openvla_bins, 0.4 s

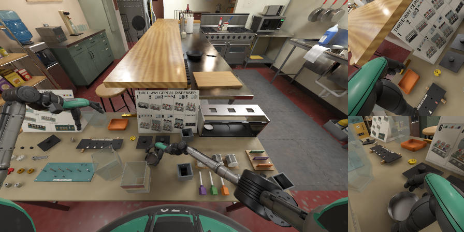R -133 245 687, -61 76 23, -58 -62 52, 81, tips 15 -1 125, 24 95 126, 7 95 125, -10 40 66, -21 39 59. L -387 14 540, -1 70 72, -43 64 -63, 96, tips 15 12 123, 21 -106 124, 4 -106 125, -13 -107 122, -28 -104 102. Base. Head 0 45. Camera 1484, 0 -70 -71

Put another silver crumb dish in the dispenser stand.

128 131 130 128 128 128 208 128 130 128 128 127 128 128 125 128 128 128 128 128 128 128 128 128 128 128 128 128 255 128 128 128 128 128 128 128 128 128 128 128 128 128 128 128 128 128 128 128 128
